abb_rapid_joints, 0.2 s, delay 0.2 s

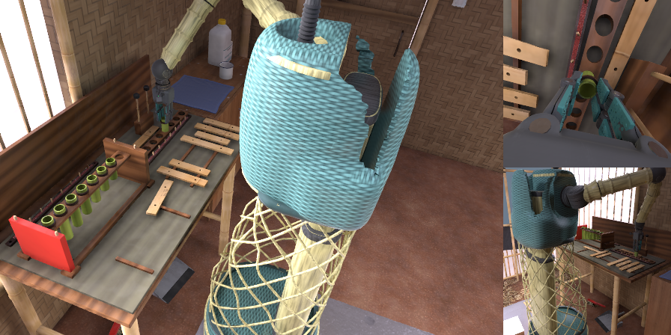R joints 117 41 22 110 97 38 -35, 653 -341 102, 0 0 -100, 100 -4 0, 29. Torso joints 830. Base. Camera -58 1007 1084, 16 -75 -64, -95 -28 10
MoveAbsJ [116.5,41.3,22.0,109.5,97.1,37.9,-35.1], vmax, fine, tool0;
g_MoveTo 28.6;
Set_torso [829.8];
Set_base [0.0,0.0,0.0];

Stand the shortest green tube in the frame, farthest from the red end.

MoveAbsJ [124.0,40.9,22.7,113.5,102.0,42.4,-35.9], vmax, fine, tool0;
g_MoveTo 22.9;
Set_torso [828.8];
